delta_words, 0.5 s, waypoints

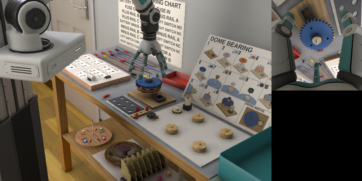R 62 558 1422, 0 100 0, -72 0 69, 158, tips 0 -88 147, 87 -28 146, 51 71 147, -51 71 147, -85 -28 148. Base. Camera 682, 0 42 91, 100 0 0

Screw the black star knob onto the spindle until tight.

R right 1 up 9 near 43 ccw 5 close 15t500512499i489503500m496494499r505494499l508503499
